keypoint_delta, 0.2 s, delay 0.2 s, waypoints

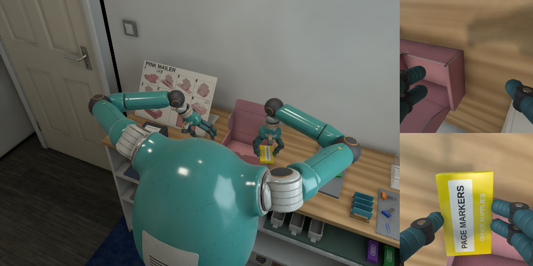R 274 960 986, 0 100 -1, -99 1 12, 49, tips 0 -32 145, 12 34 147, -12 34 146. L 7 942 1079, 48 88 4, -79 41 46, 85, tips 0 51 146, 12 -51 146, -12 -51 147. Base. Camera 1890, -1 65 76, 100 1 0

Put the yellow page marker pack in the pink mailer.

R440510560482500488518500512t500524493i500480496m500480496 L500501500497502501504498497t500500500i500500500m500500500 B500500500
